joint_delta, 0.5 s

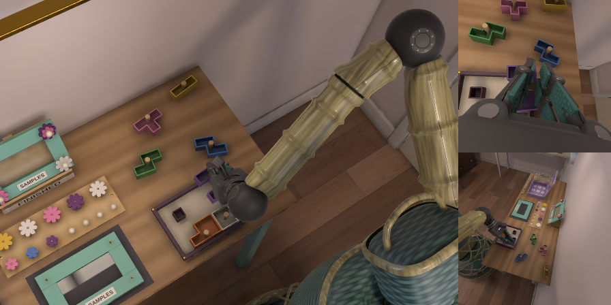R joints 126 4 71 130 75 78 130, 510 167 124, 65 0 -76, -1 -100 -1, 12. Torso joints 507. Camera 19 475 1532, 34 -23 -91, -37 -92 10

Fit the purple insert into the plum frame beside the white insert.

R483467487497501517559488
